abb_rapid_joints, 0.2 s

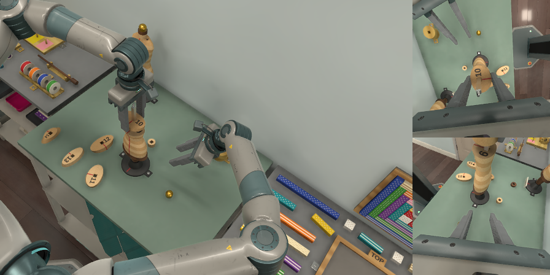R joints 95 42 -102 91 -52 64 -70, 613 -125 136, -18 58 -80, 95 30 0, 48. L joints 106 17 -89 99 -74 93 -7, 554 8 258, 0 0 -100, -100 -1 0, 55. Torso joints 661. Base. Camera 51 -503 1199, 52 27 -81, 60 -79 13
T_ROB_R: MoveAbsJ [94.5,41.9,-101.8,91.2,-52.0,64.1,-69.6], vmax, fine, tool0;
T_ROB_R: g_MoveTo 48.4;
T_ROB_L: MoveAbsJ [106.3,17.4,-89.4,99.3,-74.2,93.0,-7.2], vmax, fine, tool0;
T_ROB_L: g_MoveTo 54.8;
Set_torso [660.6];
Set_base [0.0,0.0,0.0];

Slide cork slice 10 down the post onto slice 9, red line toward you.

T_ROB_R: MoveAbsJ [94.6,41.9,-101.8,91.2,-52.0,64.2,-69.5], vmax, fine, tool0;
T_ROB_L: MoveAbsJ [104.8,17.6,-90.6,100.6,-75.8,91.4,-6.6], vmax, fine, tool0;
T_ROB_L: g_MoveTo 71.8;
Set_base [-0.1,-0.1,0.0];
